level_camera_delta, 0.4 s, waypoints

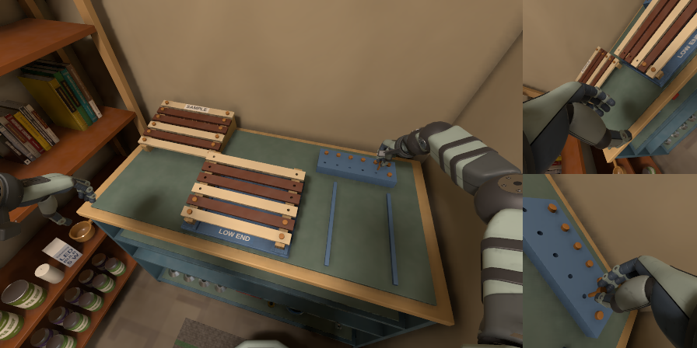R 408 569 551, 0 100 0, 10 0 100, 7, tips 13 29 105, 21 48 106, 6 49 105, -8 34 49. L -379 413 263, 1 100 1, -34 1 -94, 45, tips 13 -11 104, 18 -68 105, 3 -68 106, -11 -68 102. Base. Head 0 49. Camera 671, 0 75 66, 100 0 0

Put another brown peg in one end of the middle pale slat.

R435470460503476496493t501513496i498494498m499494497r500501498 L500500500500500500501t500500500i500500500m500500500r500500500 B500500500 E500499
